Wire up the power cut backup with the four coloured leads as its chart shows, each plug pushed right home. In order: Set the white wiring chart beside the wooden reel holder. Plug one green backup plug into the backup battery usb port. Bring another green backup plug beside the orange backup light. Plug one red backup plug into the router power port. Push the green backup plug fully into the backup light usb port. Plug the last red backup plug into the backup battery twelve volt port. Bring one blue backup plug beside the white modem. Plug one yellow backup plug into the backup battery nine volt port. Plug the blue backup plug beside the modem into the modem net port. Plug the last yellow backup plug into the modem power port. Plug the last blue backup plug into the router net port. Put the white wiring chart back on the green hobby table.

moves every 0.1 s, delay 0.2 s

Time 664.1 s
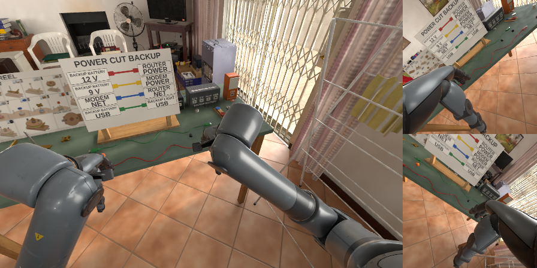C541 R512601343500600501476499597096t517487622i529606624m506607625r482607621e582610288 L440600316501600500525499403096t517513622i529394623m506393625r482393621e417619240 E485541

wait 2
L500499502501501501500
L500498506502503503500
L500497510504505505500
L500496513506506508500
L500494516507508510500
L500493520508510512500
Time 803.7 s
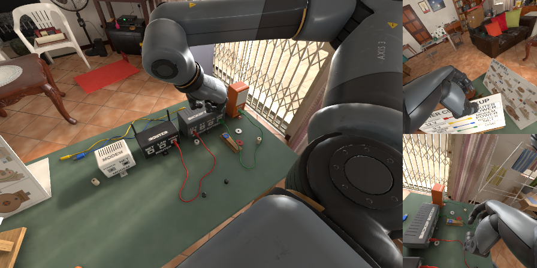C550 R506581345486596526598510517007t517530607i525563609m506544575r487540567e576526329 L362529260497596529591491540030t517477623i526430624m506430624r485430621e392519179 E465550

B500500415
B500500414
L500500500 B500500414
B500500415
B500500417
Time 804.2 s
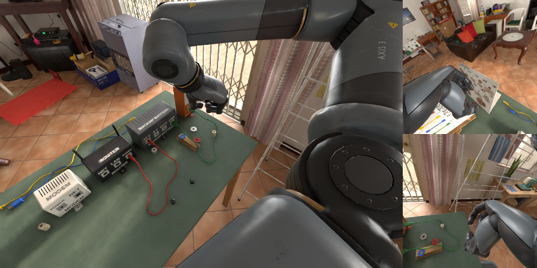C550 R507582345486596526598510517007t517530607i525563609m506544575r487540567e577526329 L362529260497596529591491540030t517477623i526430624m506430624r485430621e391519179 E465550

B500500419
B500500423
B500500426
B500500429
L500500499 B500500433
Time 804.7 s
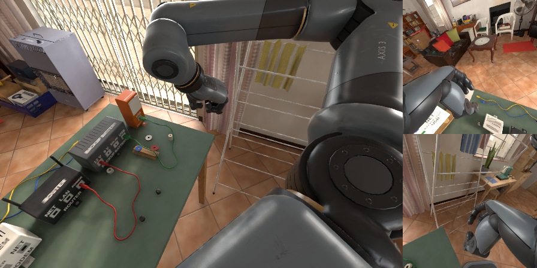C550 R506582345486596526598510517007t517530607i525563609m506544575r487540567e576526329 L362529260497596529591491540030t517477623i526430624m506430624r485430621e391519179 E465550

B500500439
B500500444
L500500499 B500500451
R499499500 B500500457
B500500463
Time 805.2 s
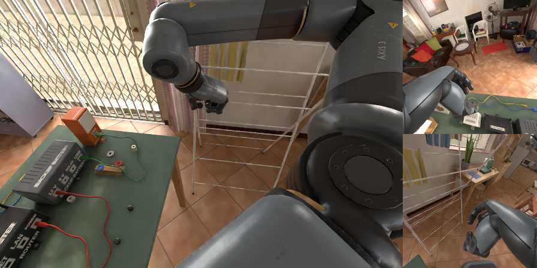C550 R506582345486596526598510517007t517530607i525563609m506544575r487540567e575526330 L362529260497596529591491540030t517477623i526430624m506430624r485430621e392519178 E465550

R499500499 L500500499 B500500469
L500500499 B500500476
B500500483
R499500500 L499500498 B500500490
hold
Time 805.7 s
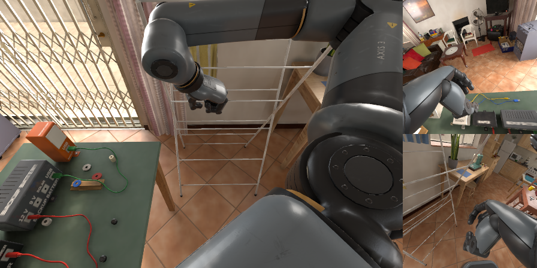C550 R506582345486596526598510517007t517530607i525563609m506544575r487540567e573526331 L362529260497596529591491540030t517477623i526430624m506430624r485430621e392520176 E465550

hold
hold
hold
hold
E503500
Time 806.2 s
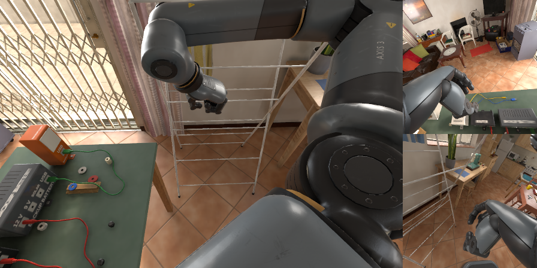C550 R506582345486596526598510517007t517530607i525563609m506544575r487540567e573526331 L362529260497596529591491540030t517477623i526430624m506430624r485430621e393520175 E465550

E520500
E548500
E582500
E613500
E636500
E648500
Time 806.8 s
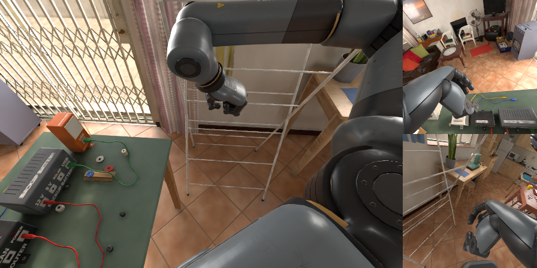C550 R531582342492596528599510495007t517530607i525563609m506544575r487540567e593526313 L371529290503596529598491519030t517477623i526430624m506430624r485430621e383520201 E478550

E648500
E637500
E616500
L501500500 E585500
E550500
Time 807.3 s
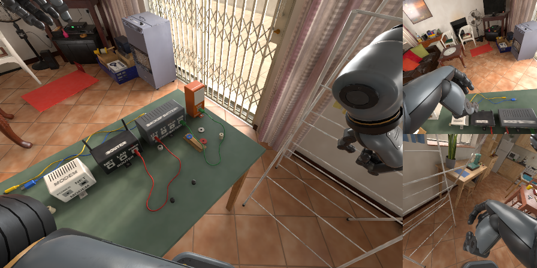C550 R600582290514596526568510427007t517530607i525563609m506544575r487540567e625526227 L449529364523596519584491446030t517477623i526430624m506430624r485430621e395520291 E522550

hold
hold
hold
hold
hold
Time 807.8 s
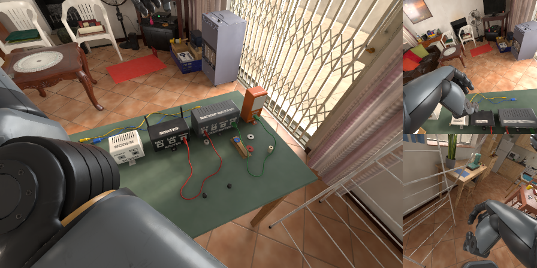C550 R611582266520596522549510414007t517530607i525563609m506544575r487540567e621526199 L481529372527596513569491428030t517477623i526430624m506430624r485430621e412520314 E535550

hold
L499500500i500499500
Lt500504501i501494502m500505497r500501499
Lt500516502i502482503m500517485r501514492
Lt500527501i503472501m500523469r502526475
Lt500530498i503473498m500519461r502527455
Lt500521496i501483496m500509468r500513459
Lm500503486r500502477
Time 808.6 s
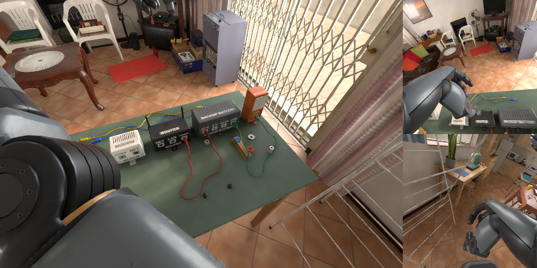C550 R611582266520596522549510414007t517530607i525563609m506544575r487540567e621526199 L481529372527596513569491428052t517498625i528406627m506451600r487452603e412520314 E535550

Lm500501494r500501492
Lm500500497r500501495
Lr500500496
hold
hold
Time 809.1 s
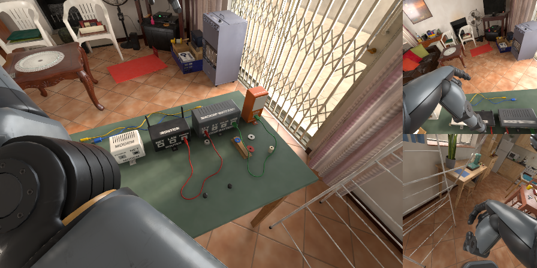C550 R611582266520596522549510414007t517530607i525563609m506544575r487540567e621526199 L481529372527596513569491428071t517513622i529395624m506457576r487460568e412520314 E535550

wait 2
L502517511t500495501i499503501
L504534523500501500500t500486502i499512501
L505543530499501500500t500483499i498516499
L505545532t501485494i499513497
R500500500 L506545531500501499500t500487487i499511490
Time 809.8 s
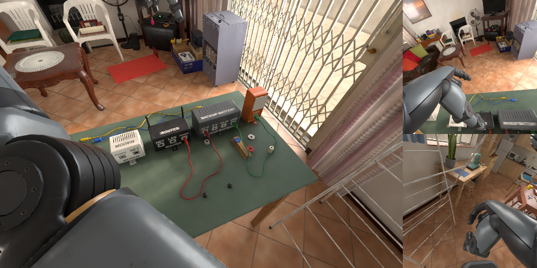C550 R611582266520596522549510414007t517530607i525563609m506544575r487540567e621526199 L482539379527596512568491427057t517504623i528403625m506456575r487460567e413521315 E535550

L505545530500501499500t500488487i499512486
L504545530t500489491i499511489
R500500500 L505545531500501500500t500489496i499510494
L506545531t500498499i500502498
L505546531500501499500t501490497i499510496m500500497r500500498
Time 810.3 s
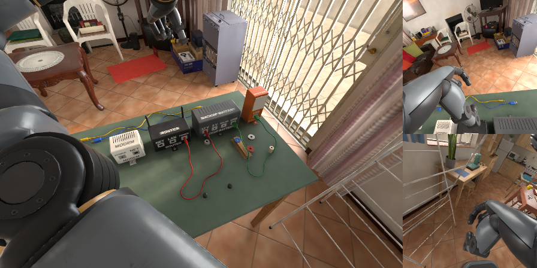C550 R611582266520596522549510414007t517530607i525563609m506544575r487540567e621526199 L485563395527596511567489427025t517482609i527424610m506456575r487460567e417523321 E535550

L505545531t500498500i500504500m500500499r500501500e517505516
L505545531500501499500r500500501
L506544531t500499500i500503500r500499500
L506545530t501489496i499512495m500500497r500500497
L508545530501501500500t500500499i500501500m500500501r500500499
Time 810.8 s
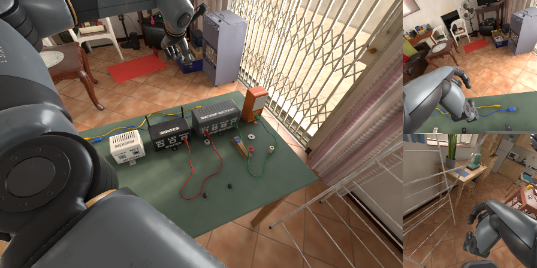C550 R611581266520596522549510414007t517530607i525563609m506544575r487540567e621526199 L489588412528596508566487426016t517476608i526432609m506456574r487460567e427527330 E535550

L510546528t499504501i500495502r500500501
L517545522500501500500r500500502
L527543515500501499500t500503501
L537535503
L544528492i500499500
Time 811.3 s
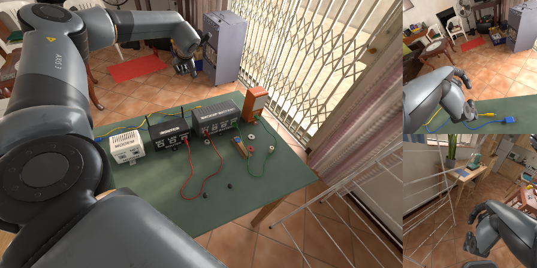C550 R611581266520596522549510414007t517530607i525563609m506544575r487540567e621526199 L496612425528596507564487425015t517476607i526432609m506456575r487460567e443538340 E535550

L546526486500501500500e533510508
L541529485
L529533490
L513536495
L503524498500501499500
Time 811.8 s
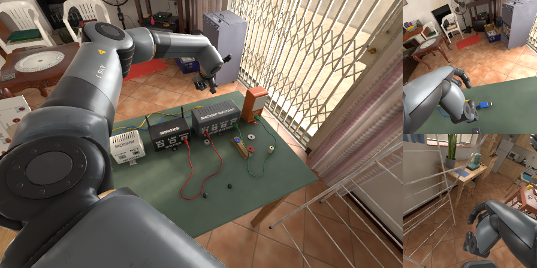C550 R611582266520596522549510414007t517530607i525563609m506544575r487540567e620526199 L517629420529596506563486424016t517476607i526431609m506456575r487460567e459546344 E535550

hold
hold
hold
hold
L501500501
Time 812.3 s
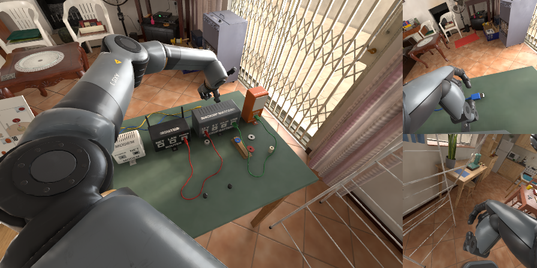C550 R611582266520596522549510414007t517530607i525563609m506544575r487540567e621526199 L519637419530595506563486423016t517476607i526431609m506456575r487460567e461549344 E535550

R500500500 L499506502500499503500
L496516504500497507500
L495524505499496510500
L496527505499496512500
L496526503500497510500
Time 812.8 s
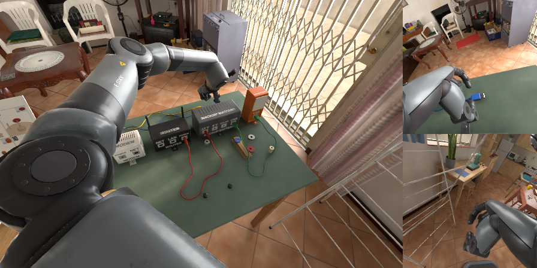C550 R611582266520596522549510414007t517530607i525563609m506544575r487540567e621526199 L518642421523597507565490425016t517476607i526431609m506456575r487460567e468554343 E535550

L498522502500498507500
L498518501500499504500
L498515500
L498512500
hold
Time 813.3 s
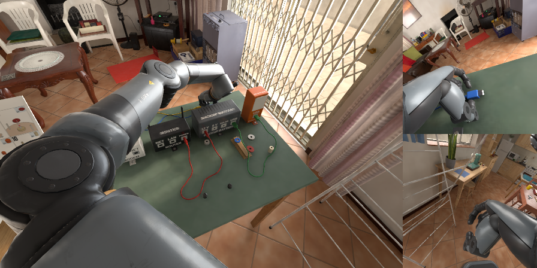C550 R611582266520596522549510414007t517530607i525563609m506544575r487540567e621526199 L516654422509599506569498428016t517476607i526431609m506456575r487460567e478564340 E535550

L500506499500500501500i500500501
hold
hold
L500502500t500501502i500500502
L500499500t499501502
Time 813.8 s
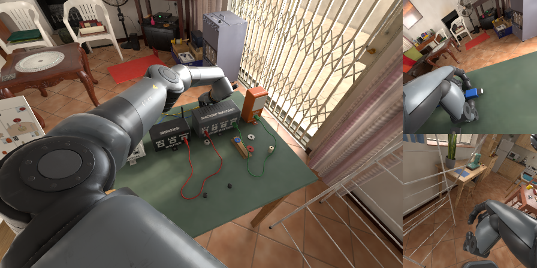C550 R611582266520596522549510414007t517530607i525563609m506544575r487540567e621526199 L516655423509599507569499428016t518476607i526431608m506456575r487460567e479565341 E535550

L499501500
L500505499
L500506499
Li500499501
Li500499500
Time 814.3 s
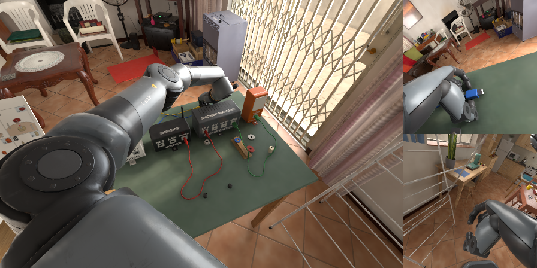C550 R611582266520596522549510414007t517530607i525563609m506544575r487540567e621526199 L516654423509599507569499428016t517476608i526432609m506456575r487460567e479564341 E535550

hold
Lt500497500i500503500
Lt500495500i500505500
hold
Li499505500
L498505500i499504500
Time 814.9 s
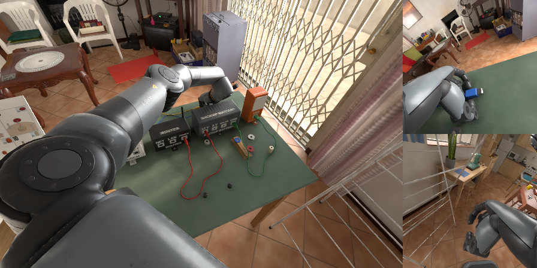C550 R611582266519596522549510414007t517530607i525563609m506544575r487540567e621526199 L516654423509599507569499428011t517474607i526435609m506456575r487460567e479565341 E535550

Li499504501
Lt500497501i500504501
Lt500497501i500504501
Lt500501500i500502500
Lt501492497i500507496m500500498r500500499
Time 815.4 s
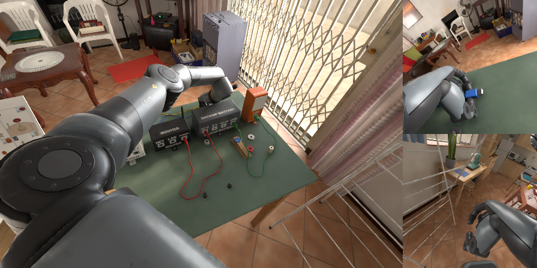C550 R611582266520596522549510414007t517530607i525563609m506544575r487540567e621526199 L516654423509599507569499428006t517471608i525441609m506456575r487460567e479564341 E535550

Lt502483492i499515490m500500497r500500497
Lt503476489i498520486m500500497
Lm500500497r500500497
L499505500t503477489i498521486m500500497r500500497
L499504500t504479491i498521485m500500497r500500497
L499498501m500500497r500500497
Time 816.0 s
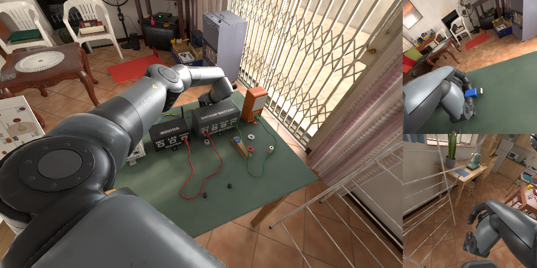C550 R611582266520596522549510414007t517530607i525563609m506544575r487540567e621526199 L516655422509599507569499428002t516468605i525442608m506456571r487460563e479564341 E535550

L499490501
L499480503t506482492m500500497r500499497
L499472503t506486495i499518488m500500497
L499466503t506491497i499514490m500500497r500499497
L498467504t505493498i499512492m500500497
